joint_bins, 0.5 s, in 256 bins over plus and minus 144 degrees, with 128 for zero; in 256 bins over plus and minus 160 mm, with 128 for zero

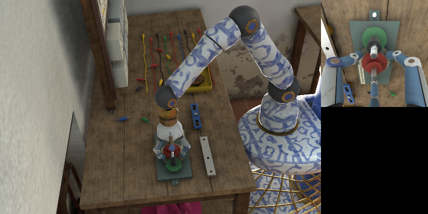R joints 5 24 19 105 -10 53 55, 494 84 54, 0 0 -100, 81 -59 0, 63, tips 0 -40 146, 34 19 146, -35 20 147. Torso joints 399. Base. Camera 605 931 1037, -8 -74 -67, -98 18 -8

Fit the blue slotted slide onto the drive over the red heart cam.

128 126 128 126 129 132 127 118 128 128 128 129 129 129 128 128 128 128 128 128 128
